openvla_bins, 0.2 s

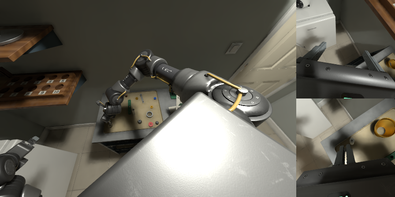R -304 131 707, -53 37 76, 27 -78 57, 7. L -546 225 422, -61 10 79, 54 -68 50, 110. Base. Head -41 54. Camera 811, 0 -59 -81

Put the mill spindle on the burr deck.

156 108 127 128 128 128 0 128 128 128 128 128 128 255 128 128 128 128 128
